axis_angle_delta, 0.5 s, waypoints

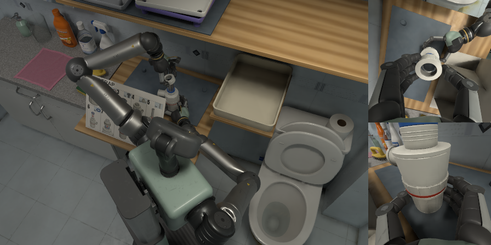R 332 445 47, 25 94 -22, 97 -26 2, 61, tips 0 -44 145, 23 37 146, 0 34 146, -23 34 146. L 323 454 231, 18 -15 -97, -73 -68 -3, 48, tips 0 32 144, 23 -26 146, 0 -34 147, -23 -26 146. Base. Camera -128 -430 1339, 28 48 -83, 83 -56 -4

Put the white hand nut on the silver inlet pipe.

right position: 0.0 0.0 0.0; rotation: 0.51 -0.86 0.03 0.1; gripper: 4.5; thumb: 0.0 2.9 -0.6; index: 0.0 -1.9 -0.3; middle: 0.0 -1.4 -0.3; ring: 0.0 -1.4 -0.3
left position: 0.0 0.0 -1.3; gripper: 3.3; thumb: 0.0 -1.0 -0.2; index: 0.0 0.1 -0.1; middle: 0.0 1.2 -0.2; ring: 0.0 0.1 0.0
base: 0.0 0.0 0.0
